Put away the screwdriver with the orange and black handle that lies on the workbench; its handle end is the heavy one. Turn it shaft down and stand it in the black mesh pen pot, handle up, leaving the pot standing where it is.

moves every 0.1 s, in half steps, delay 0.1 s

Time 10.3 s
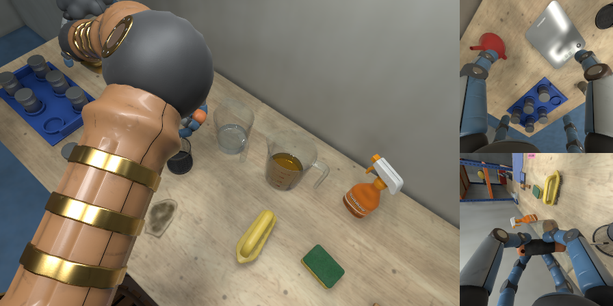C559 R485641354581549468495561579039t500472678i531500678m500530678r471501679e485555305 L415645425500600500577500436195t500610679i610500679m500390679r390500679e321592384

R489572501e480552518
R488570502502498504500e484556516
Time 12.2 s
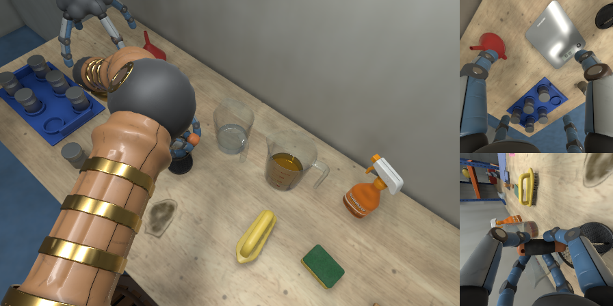C559 R479668357579553469492559580045t500469678i534500679m499533679r468501679e479574310 L415645425500600500577500436195t500610679i610500679m500390679r390500679e321592384

R489492501t500487501i513500500m501513500r486499500
R481482503i509500500m500509500
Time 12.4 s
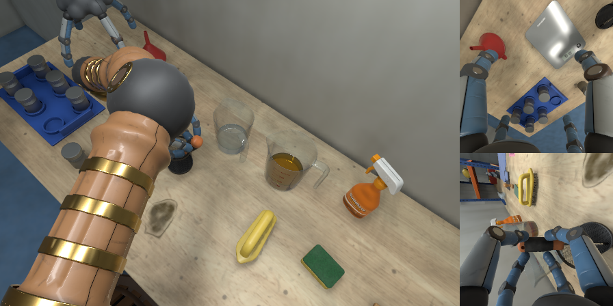C559 R479668357579553469492559580056t500463678i538500679m500538679r463501679e479574310 L415645425500600500577500436195t500610679i610500679m500390679r390500679e321592384

R469468510t500496500i504500500m500504500r495500500
R458454514
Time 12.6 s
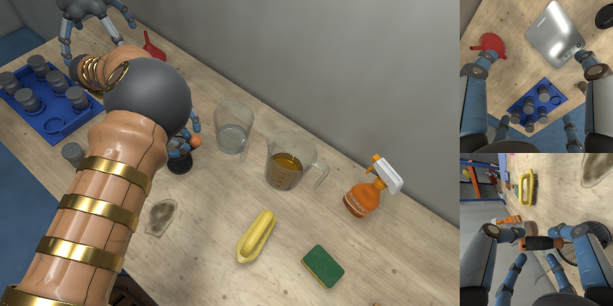C559 R477666358579553469492559580071t500455679i546500679m500546679r455500679e477574310 L415645425500600500577500436195t500610679i610500679m500390679r390500679e321592384

R446436518e450482509
R442424518e443472508
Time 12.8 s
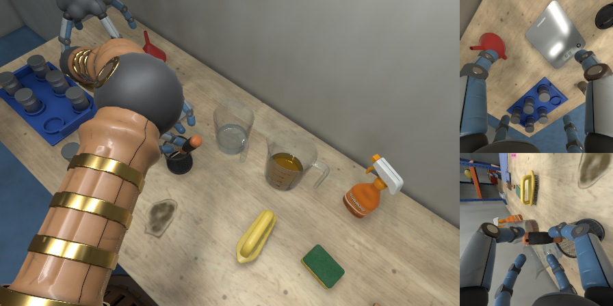C559 R472662360579553469492559580073t500454679i547500679m500547679r453500679e474572311 L415645425500600500577500436195t500610679i610500679m500390679r390500679e321592384

R448422517e441464505
R459430513e444462501
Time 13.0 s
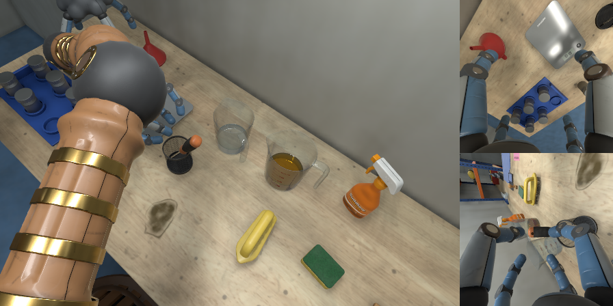C559 R466653362579553469492559580074t500454679i547500679m500547679r453500679e469568312 L415645425500600500577500436195t500610679i610500679m500390679r390500679e321591384

R469444510e452470499
R478456505e461476499
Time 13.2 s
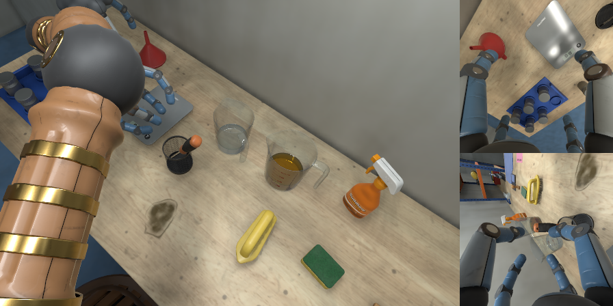C559 R462648364579553469492559580074t500454679i547500679m500547679r453500679e463563311 L415645425500600500577500436195t500610679i610500679m500390679r390500679e321592384

R488470502e473490501
R493482499e481502503
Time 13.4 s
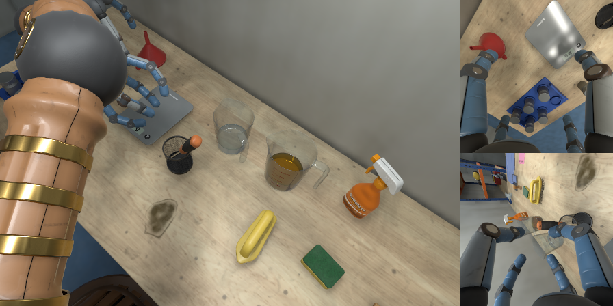C559 R458641365579553469492559580074t500454679i547500679m500547679r453500679e460559311 L415645425500600500577500436195t500610679i610500679m500390679r390500679e321592384

Re488506502
hold
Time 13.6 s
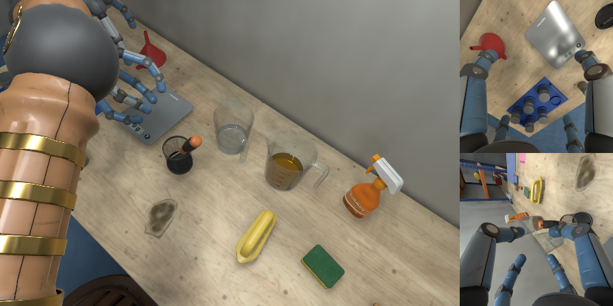C559 R457639366579553469492559580074t500454679i547500679m500547679r453500679e458558311 L415645425500600500577500436195t500610679i610500679m500390679r390500679e321592384

hold
hold
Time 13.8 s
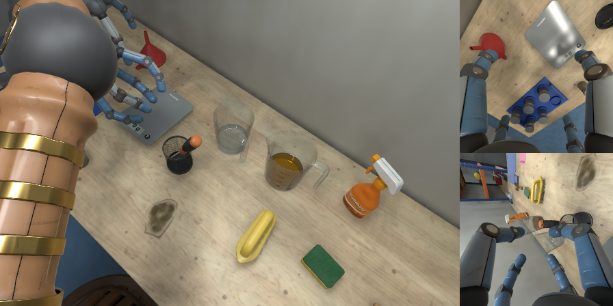C559 R457639366579553469492559580074t500454679i547500679m500547679r453500679e458558311 L415645425500600500577500436195t500610679i610500679m500390679r390500679e321592384

hold
R500498496
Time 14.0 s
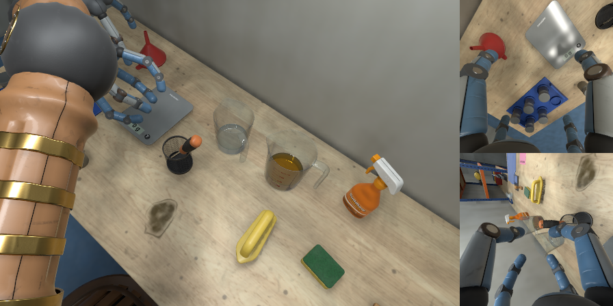C559 R457639366579553469492559580074t500454679i547500679m500547679r453500679e458558311 L415645425500600500577500436195t500610679i610500679m500390679r390500679e321592384

hold
hold
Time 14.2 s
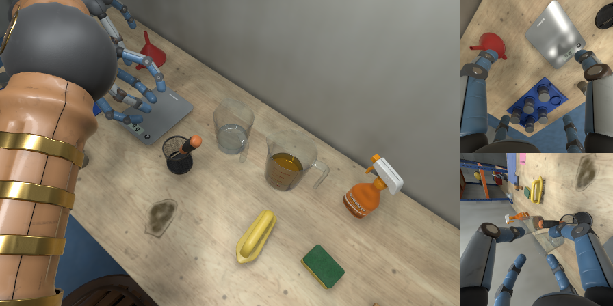C559 R457639366579553469492559580074t500454679i547500679m500547679r453500679e458558311 L415645425500600500577500436195t500610679i610500679m500390679r390500679e321592384

hold
hold
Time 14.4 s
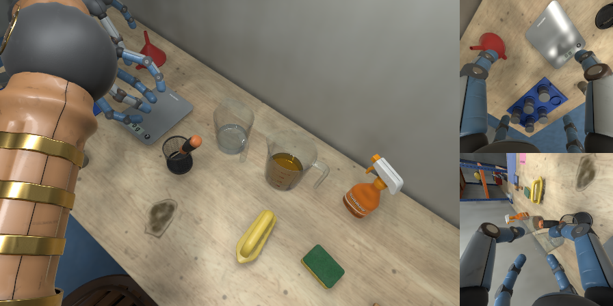C559 R457639366579553469492559580074t500454679i547500679m500547679r453500679e458558311 L415645425500600500577500436195t500610679i610500679m500390679r390500679e321592384

done
